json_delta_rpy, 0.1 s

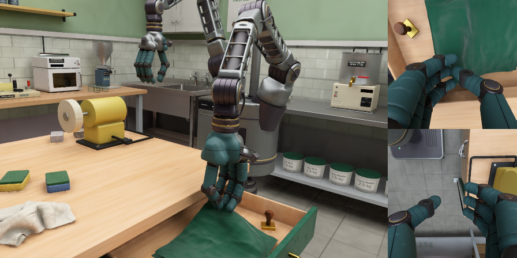R 429 -352 1174, 0 0 -100, 100 0 0, 56, tips 0 -44 232, 37 41 235, 0 41 235, -37 41 235. L 813 359 853, -1 1 -100, 99 -10 -1, 0, tips 0 14 232, 37 0 232, 0 -14 236, -37 0 233. Camera 1577 843 1308, -76 -60 -24, -63 78 4

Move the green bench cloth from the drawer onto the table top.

{"left": {"position": {"x": 0.7, "y": 0.2, "z": 5.1}}}
